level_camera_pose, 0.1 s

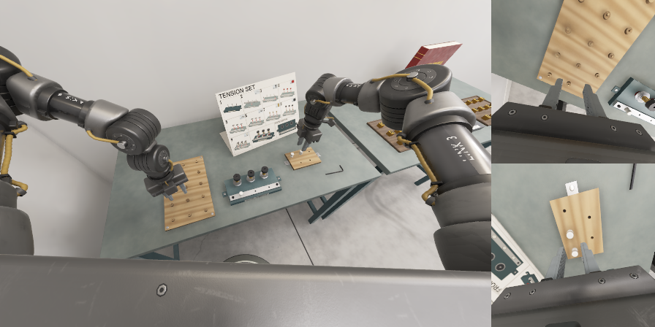R 265 574 518, -1 100 -1, 31 -1 -95, 29. L -244 536 256, 0 100 0, 85 0 53, 40. Base. Camera 654, 0 81 59, 100 0 0
R566643379499600499531499405029 L439634314500600500585500553040 B500500500

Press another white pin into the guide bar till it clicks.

R569649382500600500531500405029
